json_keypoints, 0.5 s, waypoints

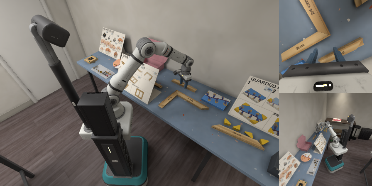R 311 -546 945, 0 0 -100, 93 37 0, 54. Base. Camera -620 -291 1758, 72 9 -69, 5 -100 -7
{"arm": {"points": [311.1, -545.6, 1065.0, 277.3, -559.9, 945.0, 345.6, -532.3, 945.0]}, "base": [0.0, 0.0, 0.000]}

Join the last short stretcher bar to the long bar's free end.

{"arm": {"points": [332.0, -572.7, 1065.1, 320.7, -608.5, 945.4, 343.4, -538.4, 944.9]}, "base": [-0.1, 0.0, 0.000]}
